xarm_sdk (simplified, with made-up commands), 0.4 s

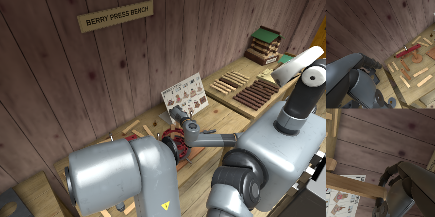R 577 -110 299, 50 -81 -30, 86 44 25, 10, tips 18 27 108, 25 63 109, 6 45 63, -14 44 56. L 240 481 654, 0 0 -100, -100 0 0, 96, tips 17 13 122, 29 -106 123, 6 -107 125, -18 -107 121. Base. Camera -5 522 1057, 57 -49 -66, -66 -75 -1
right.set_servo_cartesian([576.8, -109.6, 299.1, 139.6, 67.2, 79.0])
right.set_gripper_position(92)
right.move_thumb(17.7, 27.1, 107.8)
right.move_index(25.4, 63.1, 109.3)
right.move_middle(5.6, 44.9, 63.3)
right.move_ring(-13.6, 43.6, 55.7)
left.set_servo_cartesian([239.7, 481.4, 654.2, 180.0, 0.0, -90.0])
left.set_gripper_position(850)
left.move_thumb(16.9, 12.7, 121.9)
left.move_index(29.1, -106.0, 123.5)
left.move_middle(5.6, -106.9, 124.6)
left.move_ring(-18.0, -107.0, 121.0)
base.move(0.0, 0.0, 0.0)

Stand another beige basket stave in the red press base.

right.set_servo_cartesian([570.6, -111.9, 293.6, 139.7, 67.1, 79.0])
right.set_gripper_position(0)
right.move_thumb(19.4, 35.2, 104.7)
right.move_index(24.4, 53.1, 104.3)
right.move_middle(5.6, 44.9, 63.4)
right.move_ring(-13.5, 43.1, 56.1)
left.set_servo_cartesian([239.5, 481.0, 654.4, 180.0, 0.0, -90.0])
base.move(-0.1, 0.0, 0.0)
